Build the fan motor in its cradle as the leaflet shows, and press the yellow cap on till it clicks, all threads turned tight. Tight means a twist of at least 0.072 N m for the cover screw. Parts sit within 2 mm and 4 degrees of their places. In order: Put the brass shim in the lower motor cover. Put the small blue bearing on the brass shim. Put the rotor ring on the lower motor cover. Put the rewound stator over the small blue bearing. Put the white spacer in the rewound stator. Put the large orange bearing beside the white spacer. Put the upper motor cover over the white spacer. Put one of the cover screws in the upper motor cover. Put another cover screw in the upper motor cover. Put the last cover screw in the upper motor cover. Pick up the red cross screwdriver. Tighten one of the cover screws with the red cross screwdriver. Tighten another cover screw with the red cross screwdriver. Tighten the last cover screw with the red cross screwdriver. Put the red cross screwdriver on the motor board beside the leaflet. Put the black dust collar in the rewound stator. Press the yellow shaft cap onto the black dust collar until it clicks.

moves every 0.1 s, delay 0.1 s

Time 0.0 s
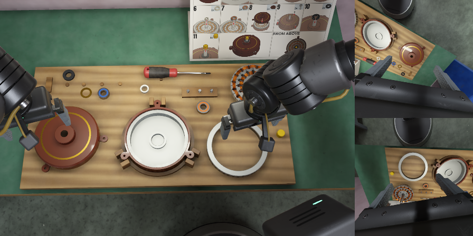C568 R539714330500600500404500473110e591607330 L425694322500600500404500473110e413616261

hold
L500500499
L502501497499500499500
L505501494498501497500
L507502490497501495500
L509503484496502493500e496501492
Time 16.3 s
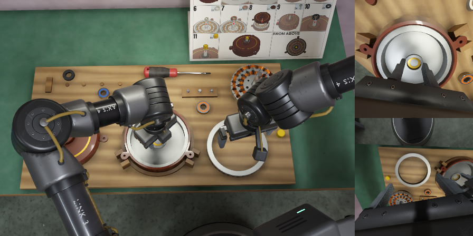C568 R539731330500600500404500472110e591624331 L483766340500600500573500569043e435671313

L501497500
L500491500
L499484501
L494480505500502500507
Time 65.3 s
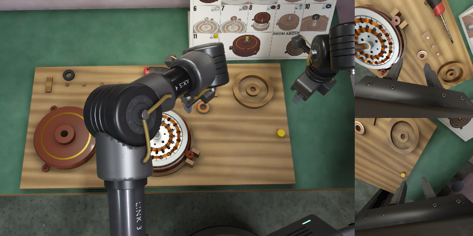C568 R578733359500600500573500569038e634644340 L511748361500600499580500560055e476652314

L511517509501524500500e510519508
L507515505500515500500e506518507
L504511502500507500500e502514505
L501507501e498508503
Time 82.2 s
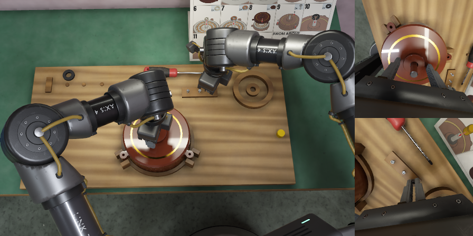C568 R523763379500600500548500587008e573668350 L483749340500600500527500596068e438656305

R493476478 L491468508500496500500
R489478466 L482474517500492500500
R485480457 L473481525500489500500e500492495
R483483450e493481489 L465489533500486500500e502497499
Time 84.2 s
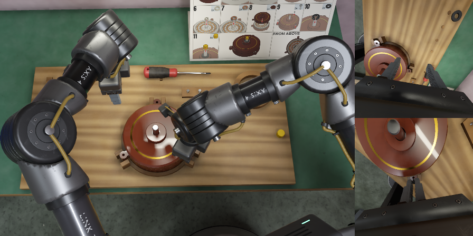C568 R506751328500600500548500587008e562657340 L458733364500600500492500600068e441652305

R501501499
R500502499
R500505499
R500507499
R500510499
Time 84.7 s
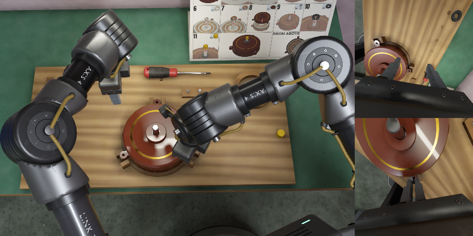C568 R506752328500600500549500587008e561657340 L458733364500600500492500600068e441652305

R500510499
R500509500
R500508500
R500506500
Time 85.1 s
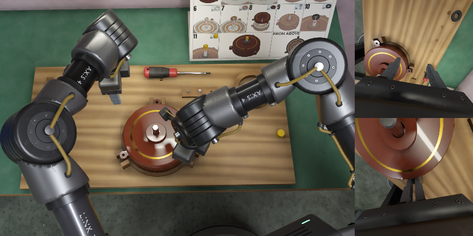C568 R506757328500600500549500587008e560660341 L458733364500600500492500600068e441652305

R499505499
hold
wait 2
R499502500500500500513
hold
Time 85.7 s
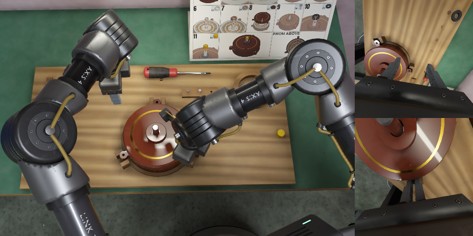C568 R506758328500600500549500587008e560661341 L458733364500600500492500600068e441652305

hold
hold
hold
hold
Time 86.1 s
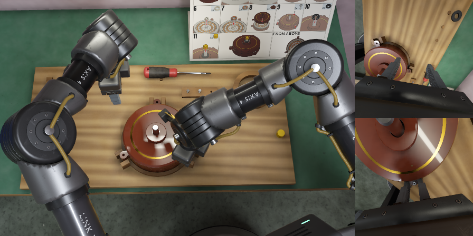C568 R506759328500600500548500587021e560662341 L458733364500600500492500600068e441652305

R501498499 L504501501500499500460
R501495499 L508503502500498500460
R501490500 L518508505500495500460
R502485500 L529513508500492500465
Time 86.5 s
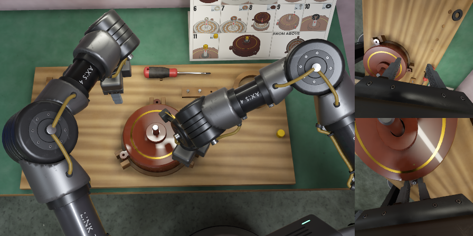C568 R506758327500600500549500587021e560661341 L459733365500600500490500600058e442653305

R507480499500502500500 L541517511500489500500
R515476497500504500500e517480500 L549520513500487500500
R525474495500507500500e525478502 L554522515500486500500e541514520
R535475493500509500500e533479505 L554523515500485500500e546513518
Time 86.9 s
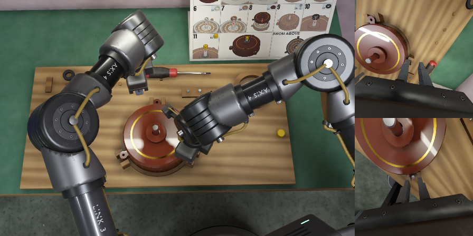C568 R508750327500600500551500586021e564656341 L474740369501600500476500597023e451658312

R543476492499511500500 L553523514500485500500
R546476491499512500500 L550523513501486500500
R545477490499512500500 L544524512501488500500
R540479491500511499500 L533523509500491500500
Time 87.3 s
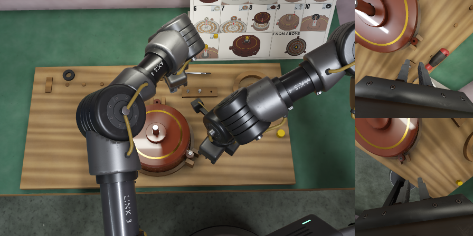C568 R524740324499600500563501578021e579648343 L495749375500600500457500590023e470666319

R532484493500508499500 L521518506500495500500
R521489495500505499500 L510513503
R511494497499503499500 L502508501501499500500
hold
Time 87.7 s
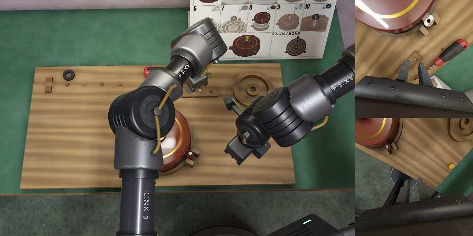C568 R538733321499600500571500570021e592643343 L506757377500600500449500586023e480673322

hold
R500500500
hold
hold
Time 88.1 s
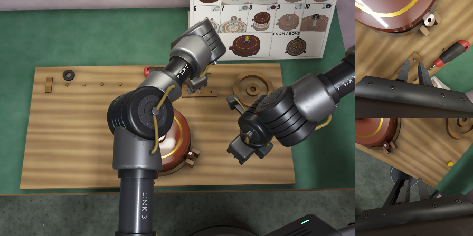C568 R539733321500600499572501569021e593642343 L505758377500600500449500586023e480674322

hold
hold
L500505501
L500511501
L500516502
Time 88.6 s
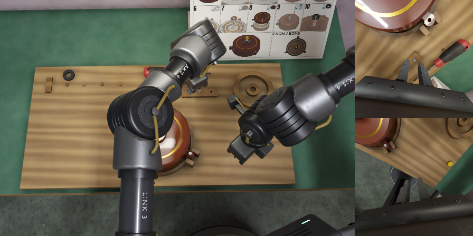C568 R539733321500600499572500569021e593642343 L505758378500600501449500586023e480674322

L499517502
L500513501
L500508500
hold
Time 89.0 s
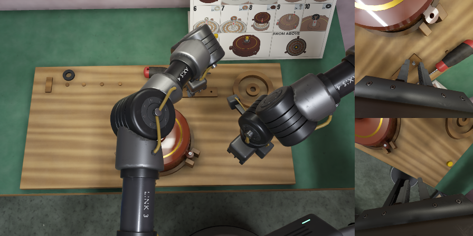C568 R539733321500600499572501569021e593642343 L505765378500600500449500586023e481679323

hold
L500500500
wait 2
L500500500500500500477
hold
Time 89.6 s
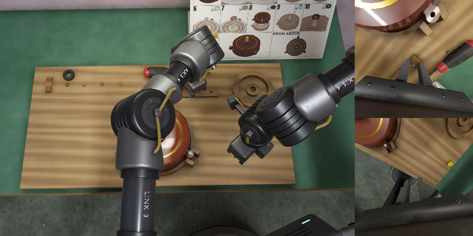C568 R539733321500600499572501569021e593642343 L505765378500600500449500586023e481679323

hold
hold
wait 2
L500498499
L500495499
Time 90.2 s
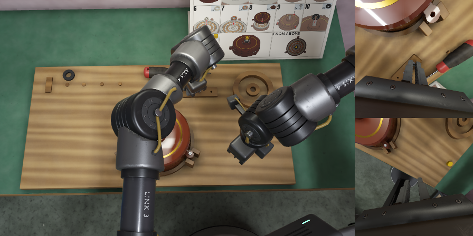C568 R539733321500600499572501569021e593642343 L505765378500600500449500586008e481679323

L499489500
L499483499
L496477495
L491472488
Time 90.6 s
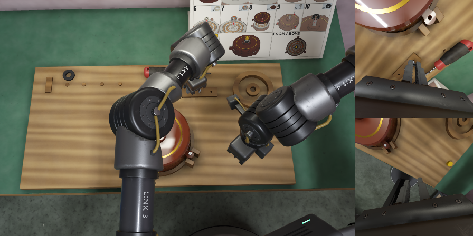C568 R539733321500600499572501569021e593642343 L505760378500600501449499586008e480677322

R500500499 L483469480e466469490
L475468472e457464485
L470468466e453462480
L468469463e452466477
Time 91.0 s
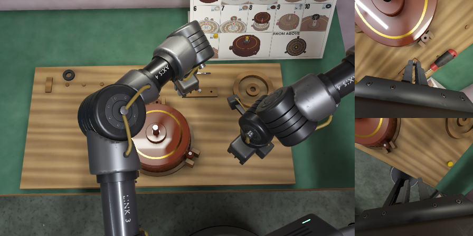C568 R539733321500600499572501569021e593642343 L497748369500600501449499586008e468665319

L467470461e453471475
L467471461e457471471
L466477461e460471467
L465485460e460479468
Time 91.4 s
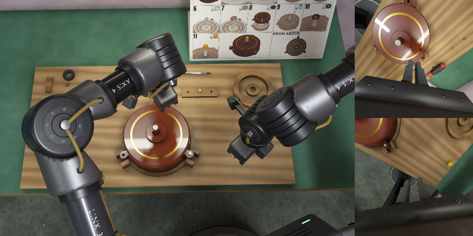C568 R539733321500600499572501569021e593642343 L484736354500600501449499586008e448652308

L465497459e458491470
L465510460e458502474
L467522462
L470530466
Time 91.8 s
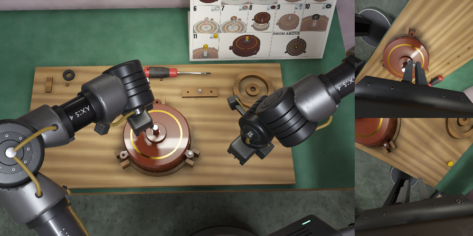C568 R539733321500600499572501569021e593642343 L470736338500600501449499586008e432647296

L477531473
L484529480
L490523488
L495516494
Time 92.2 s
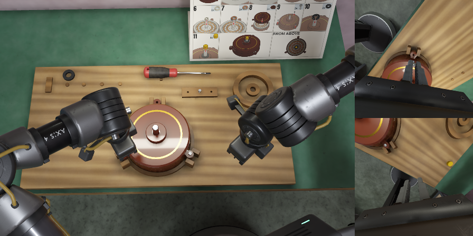C568 R539733321500600499572501569021e593642343 L461748328500600501449500586008e419654290

L499508498
hold
hold
L500500500
hold
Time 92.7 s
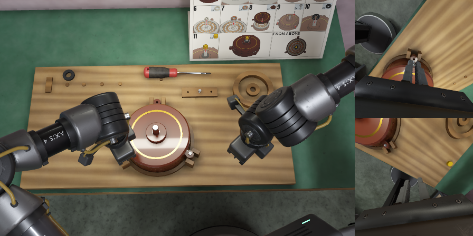C568 R539733321500600499572501569021e593642343 L461751327500600500449500586008e418657290

hold
L500501500
L500502500
L500505500
L500507500
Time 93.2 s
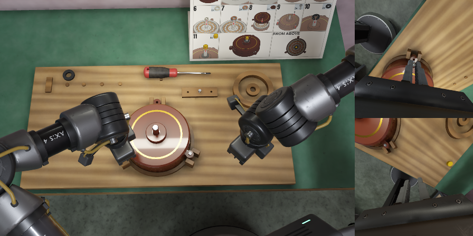C568 R539733321500600499572500569021e593642343 L461752327500600500449500586008e418658290

L500510500
L500510501
L500509500
L500508500
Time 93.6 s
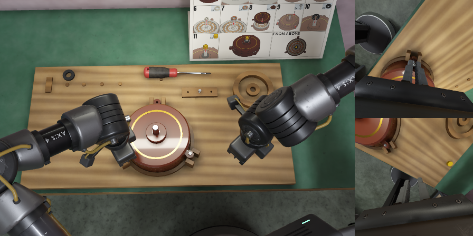C568 R539733321500600499572500569021e593642343 L461756327500600500449500586008e417660292

L500506500
L499505500
hold
L499501500
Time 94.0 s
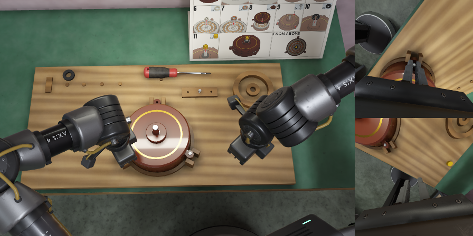C568 R539733321500600499572501569021e593642343 L461758327500600500449500586008e417662292

hold
hold
L499501500500500500513
hold
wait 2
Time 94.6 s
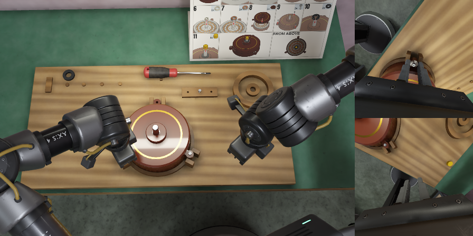C568 R539733321500600499572501569021e593642343 L461759327500600500449500586021e417662292

L500498500
L500495500
L501489501500501500500
L502482502500502500500
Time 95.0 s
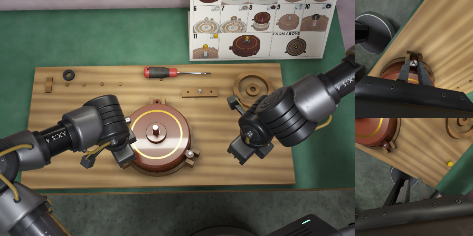C568 R539733321500600499572501569021e593642343 L461757327500600500449500586021e417662292

L506475506500508500503
L512470510500516500500
L520466518500525500500
L527467525500533501500
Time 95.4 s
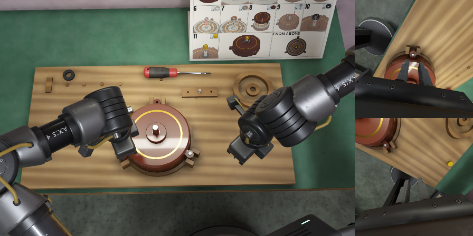C568 R539733321500600499572500569021e593642343 L464747330501600500463500593024e420656291

L533472530500539501500
L537480534500542500500e545483521
L539490537500543500500
L541499539500543500500
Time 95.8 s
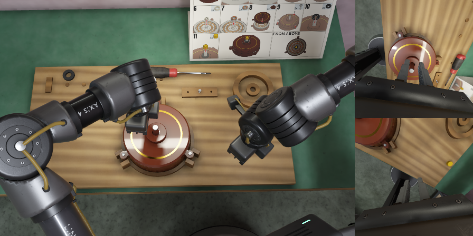C568 R539733321500600499572500569021e593642343 L477737343500600500517500599024e434648298

L541508538500543500500
L541516538500543500500
L540521538501543500500
L539524537501542499500e555516520
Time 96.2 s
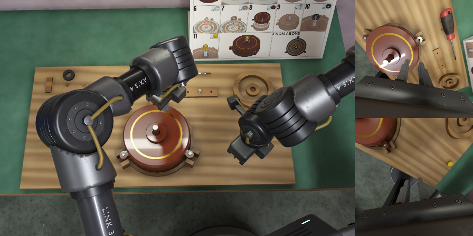C568 R539733321500600499572500569021e593642343 L494740358500600499570501571024e456649309

L537525535501542499500e554521518
L535526534501540500500e551533518
L531526529501535500500e544539516
L524525523501526500500e534538512
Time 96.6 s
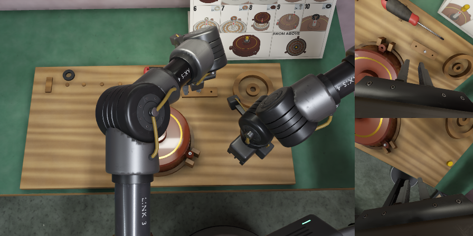C568 R539733321500600499572500569021e593642343 L509750372500600499598500522024e478658317

L514520514501516500500e522529508
L506514506501508500500e510519505
L501508501
hold
